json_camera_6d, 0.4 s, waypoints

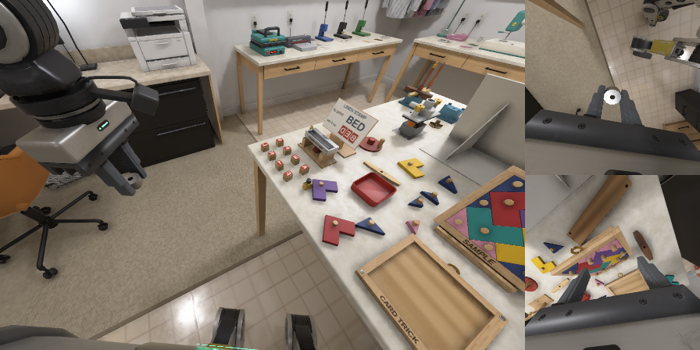R 600 55 264, -1 67 74, 13 74 -66, 85. L -220 9 302, 1 67 74, -7 74 -67, 27. Base. Head 4 48. Camera 453, 0 -67 -74
{"right": {"position": [0.600, 0.055, 0.264], "rotation": [0.991, -0.089, 0.099, 0.132, 0.736, -0.664], "gripper": 0.085}, "left": {"position": [-0.220, 0.009, 0.302], "rotation": [0.997, 0.051, -0.053, -0.073, 0.741, -0.667], "gripper": 0.027}, "base": [0.000, 0.000, 0.000], "head": [0.071, 0.837]}

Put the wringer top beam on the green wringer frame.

{"right": {"position": [0.710, 0.064, 0.263], "rotation": [0.892, 0.335, -0.302, -0.451, 0.664, -0.596], "gripper": 0.085}, "left": {"position": [-0.220, 0.009, 0.302], "rotation": [0.997, 0.051, -0.053, -0.073, 0.741, -0.668], "gripper": 0.000}, "base": [0.000, 0.000, 0.000], "head": [0.071, 0.837]}
